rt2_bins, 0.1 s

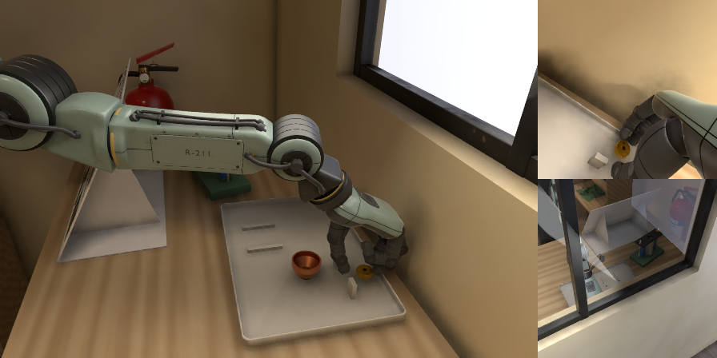R 866 -158 834, 0 0 -100, 100 -10 0, 36, tips 20 29 148, 31 84 150, 8 84 150, -13 48 80. Camera 590 -630 1289, 21 85 -49, 97 -24 0

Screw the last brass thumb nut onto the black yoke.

0 126 128 127 128 128 128 174 128 128 128 128 128 128 128 128 128 128 128 128
